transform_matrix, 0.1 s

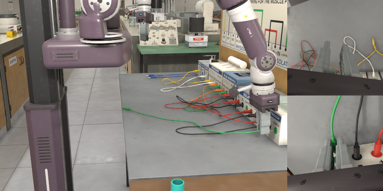R 552 -210 827, 11 1 -99, -1 100 1, 11. L 241 469 1047, -2 -18 -98, 42 89 -17, 23. Base. Camera 92 -1133 1217, 9 96 -28, 100 -9 -1
right matrix: -0.994 -0.007 0.106 0.552 -0.006 1.000 0.007 -0.210 -0.106 0.006 -0.994 0.827; gripper: 0.011
left matrix: -0.906 0.422 -0.015 0.241 0.418 0.891 -0.180 0.469 -0.063 -0.169 -0.984 1.047; gripper: 0.023
base: 0.000 0.000 0.000

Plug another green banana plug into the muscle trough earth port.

right matrix: -0.994 -0.007 0.109 0.558 -0.006 1.000 0.006 -0.210 -0.109 0.005 -0.994 0.827; gripper: 0.000
